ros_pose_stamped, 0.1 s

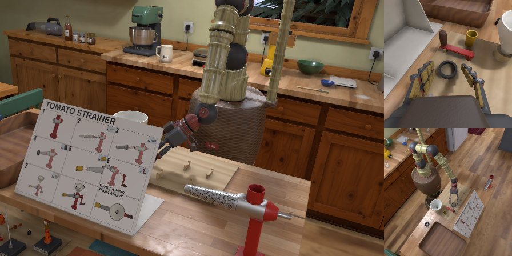R 555 -152 51, 31 -69 -65, -91 -41 1, 76. Base. Camera 1537 370 641, -87 -31 -39, -37 93 9
pose: {position: {x: 0.5552, y: -0.1521, z: 0.0510}, orientation: {x: 0.765, y: -0.492, z: 0.348, w: 0.228}}
gripper: {position: 0.0757}
base: {forward: 0.0000, left: 0.0000, turn_left: 0.000}

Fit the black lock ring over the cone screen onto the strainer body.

pose: {position: {x: 0.5594, y: -0.1595, z: 0.0433}, orientation: {x: 0.765, y: -0.493, z: 0.348, w: 0.225}}
gripper: {position: 0.0357}
base: {forward: 0.0000, left: 0.0000, turn_left: 0.001}
